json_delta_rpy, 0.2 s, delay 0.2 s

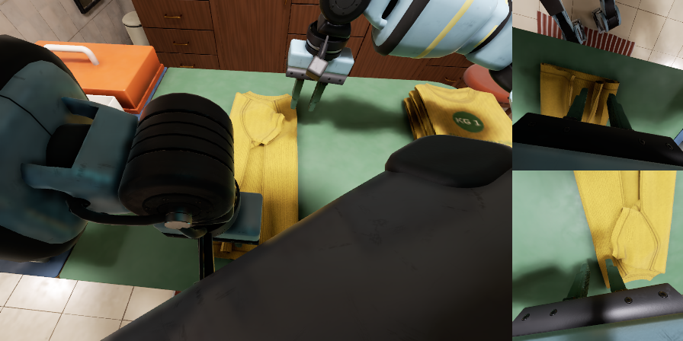R 476 -316 70, 6 8 -100, 58 81 10, 30. L 298 -35 61, 0 0 -100, 58 82 0, 36. Base. Head -30 58. Camera 199 -35 393, 46 -27 -85, -50 -87 0

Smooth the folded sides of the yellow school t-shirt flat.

{"right": {"position": {"x": -1.6, "y": -1.2, "z": 3.3}, "rotation": {"roll": -0.4, "pitch": 0.4, "yaw": 0.0}}, "left": {"position": {"x": 1.9, "y": 2.1, "z": 1.9}}}
